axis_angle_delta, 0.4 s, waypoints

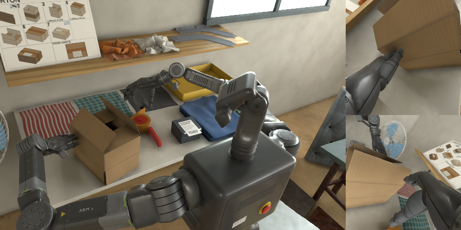R 605 13 1061, 12 32 -94, 34 88 34, 96, tips 15 -12 123, 21 106 124, 4 106 125, -12 107 122, -28 104 102. L 533 377 923, 9 -11 -99, -70 70 -14, 31, tips 55 -104 74, 27 -144 97, 4 -156 99, -18 -145 98, -40 -123 85. Base. Camera -358 508 1805, 65 -47 -60, -52 -85 10

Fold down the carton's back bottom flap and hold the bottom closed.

right position: 0.0 0.0 0.0; gripper: 9.6; index: 0.0 0.0 0.0; middle: 0.0 0.0 0.0; ring: 0.0 0.0 0.0; little: -0.1 0.0 0.0
left position: 3.0 -1.4 0.0; rotation: 0.00 -0.01 -1.00 7.0; gripper: 3.1; thumb: 0.1 0.0 0.0; index: 0.0 0.0 0.0; middle: -0.1 -0.1 -0.1; ring: 0.0 0.1 0.0; little: 0.0 0.0 0.0
base: 0.0 0.0 0.0
